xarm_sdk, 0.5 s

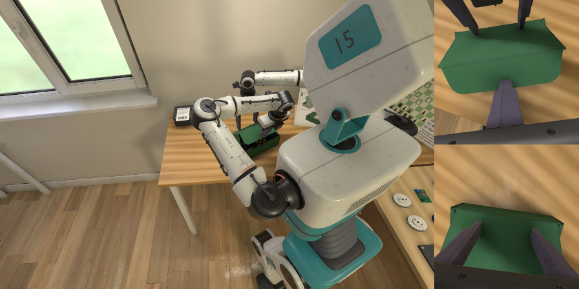R 552 -18 873, 1 0 -100, 3 -100 0, 90. L 414 -24 911, 34 1 -94, 3 -100 0, 0. Base. Camera -160 433 1648, 63 -24 -74, -45 -89 -9
right.set_servo_cartesian([551.7, -18.0, 873.3, -179.9, -0.4, 1.8])
right.set_gripper_position(596)
left.set_servo_cartesian([413.8, -24.4, 910.9, -180.0, -20.1, 1.8])
left.set_gripper_position(0)
base.move(0.0, 0.0, 0.0)

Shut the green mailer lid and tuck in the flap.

right.set_servo_cartesian([544.2, -18.1, 859.6, -179.8, 0.0, 1.9])
left.set_servo_cartesian([423.6, -23.7, 866.4, -180.0, -20.2, 1.9])
base.move(0.0, 0.1, 0.0)
